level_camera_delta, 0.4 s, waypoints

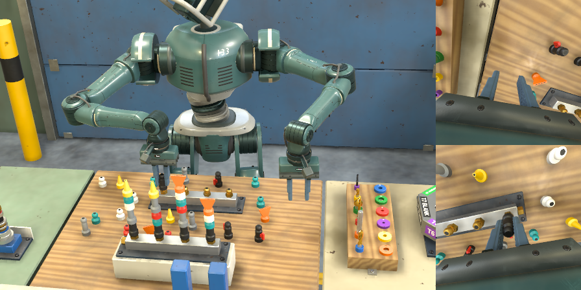R -234 1096 1646, 0 100 0, -99 0 16, 19. L 175 1069 1498, 0 100 0, -100 0 6, 36. Base. Camera 1179, -3 51 86, 100 6 0

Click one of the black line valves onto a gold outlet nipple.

R499504501501500500490 L500501498 B500500500
